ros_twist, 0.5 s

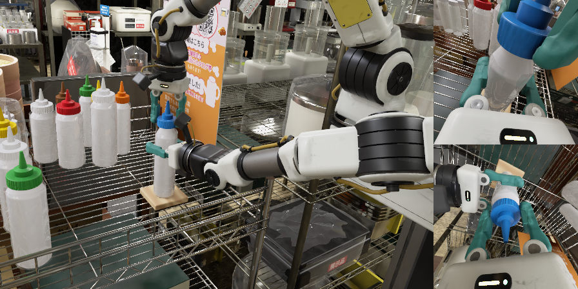R 341 -458 201, 0 1 -100, 63 -78 -1, 40. L 344 -468 133, 17 -98 -12, -98 -18 0, 46. Camera 721 236 500, -55 -73 -41, -82 56 9

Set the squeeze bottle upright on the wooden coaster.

right_twist: {linear: {x: 0.000, y: 0.000, z: -0.005}, angular: {x: 0.00, y: 0.00, z: 0.69}}
right_gripper: {position: 0.024}
left_twist: {linear: {x: 0.000, y: 0.000, z: 0.000}, angular: {x: 0.00, y: 0.00, z: 0.00}}
left_gripper: {position: 0.030}
